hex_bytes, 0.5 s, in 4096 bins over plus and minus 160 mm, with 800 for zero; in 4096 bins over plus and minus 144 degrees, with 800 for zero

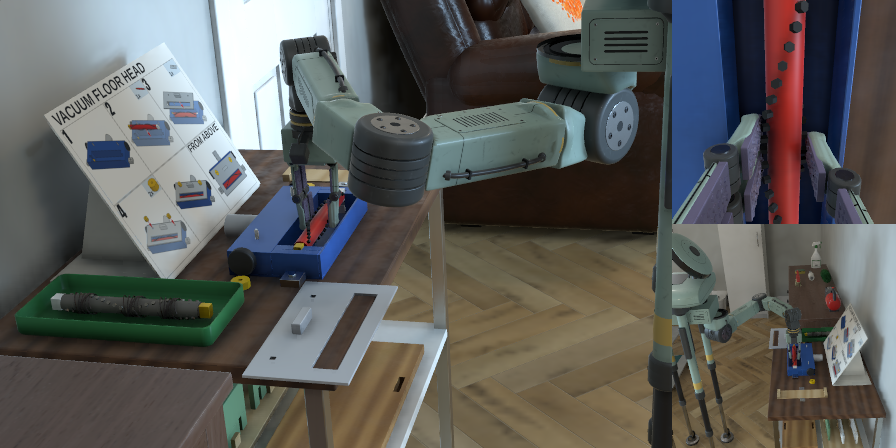R -77 650 1615, 0 100 0, 96 0 -27, 29. Base. Camera 696, -3 38 92, 100 8 0

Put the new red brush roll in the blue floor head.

7FF7FF854800800800FFF800800800
